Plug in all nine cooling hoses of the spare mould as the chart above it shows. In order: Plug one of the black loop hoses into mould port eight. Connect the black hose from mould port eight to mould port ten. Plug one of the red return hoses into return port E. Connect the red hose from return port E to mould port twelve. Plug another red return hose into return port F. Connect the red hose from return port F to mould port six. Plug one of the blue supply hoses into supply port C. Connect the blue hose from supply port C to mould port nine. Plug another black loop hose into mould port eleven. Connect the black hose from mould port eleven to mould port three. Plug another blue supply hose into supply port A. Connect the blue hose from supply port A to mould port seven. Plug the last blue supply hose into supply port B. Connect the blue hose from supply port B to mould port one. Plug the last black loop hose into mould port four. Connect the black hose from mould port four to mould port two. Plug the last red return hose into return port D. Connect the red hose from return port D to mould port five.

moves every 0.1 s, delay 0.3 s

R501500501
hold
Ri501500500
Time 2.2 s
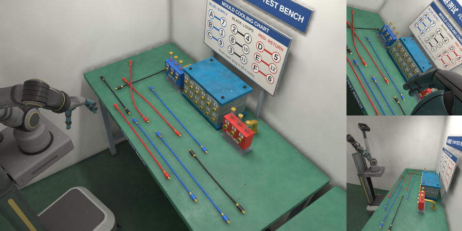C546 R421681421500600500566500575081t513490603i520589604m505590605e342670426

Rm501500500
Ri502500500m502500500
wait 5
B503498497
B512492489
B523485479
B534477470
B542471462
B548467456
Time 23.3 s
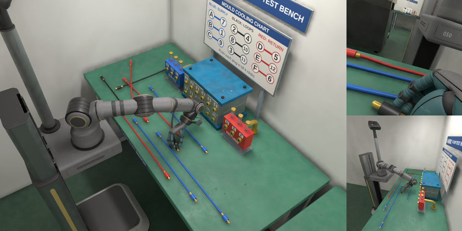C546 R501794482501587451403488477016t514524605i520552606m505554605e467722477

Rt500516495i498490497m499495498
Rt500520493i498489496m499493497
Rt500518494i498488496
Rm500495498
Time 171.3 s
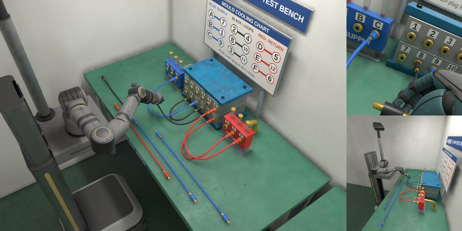C546 R476774537490592538596498529011t513529605i521552606m505552606e430727435

R519488500499523503500
R519488501499522503500
R519488501500522503500
R519488501500523503500e517496520
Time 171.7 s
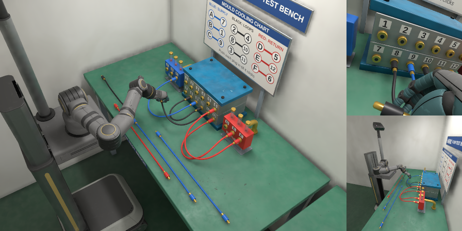C546 R483769536497592539600503501011t513528605i520552606m505552606e436727440

R519488501501523503500
R519488502501523503500
R519488503501522503500t502516495
R519488503501522503500t502518493i499491497m500492496
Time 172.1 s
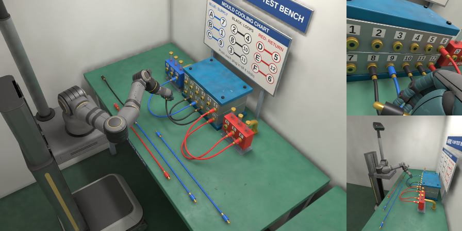C546 R490765536504592538596507473011t513528605i520552606m505552606e442724447

R519488502501523503500t502520493i499490497m500491496
R519489502501523502500t502520492i498490497m500490496e512497525
R520490502502523502500
R520493503502522502500
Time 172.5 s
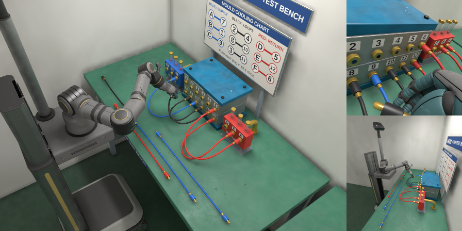C546 R497761537511592538584512447011t513528605i520552606m505552605e448722456

R522498502502522502500
R523504503502522502500e507489527
R523511503502521501500
R523516503502519501500
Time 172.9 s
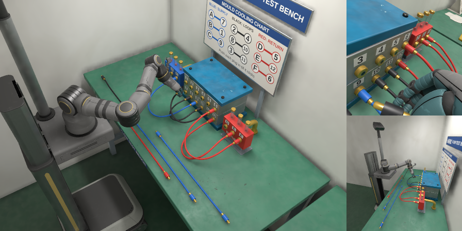C546 R505757538519592535565516426011t513529604i520553606m505552606e452721465

R520517502502515501500
R516516501501512501500
R509509500501507500500
R504504500
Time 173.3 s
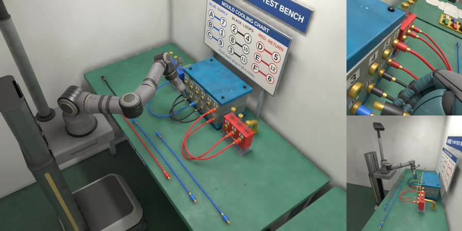C546 R513761539525591532543519412011t513529604i520553606m505552606e455719475

Rt502517494i499491497m500491496
R500500500t502514495i499492497m500492497
hold
Ri498492498
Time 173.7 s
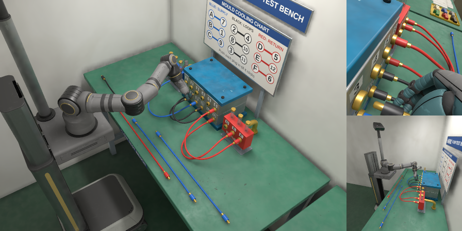C546 R518765539528591530533520408011t513529604i520553606m505552606e456721479

hold
R501500501499499500500
R504500503499497502500
R506500504499497502500
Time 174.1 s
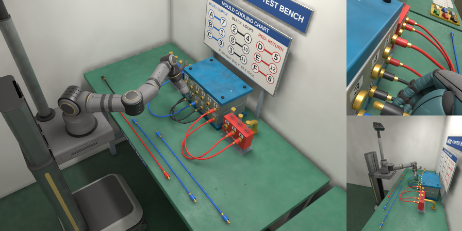C546 R518765539528591530533521408011t513529605i521553606m505552606e456721479

R507499504
R507499503
R506499504
R504500503
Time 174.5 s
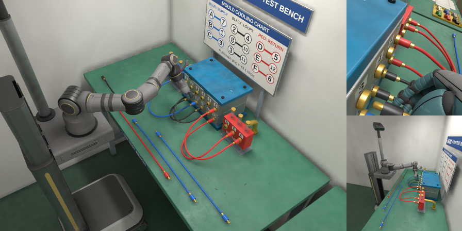C546 R519765540526592530535520409011t513529605i521553606m505552606e456721481

R502500502
Rt501516494
Rt501517494i498491497m500491496
Rt502519493i498490497
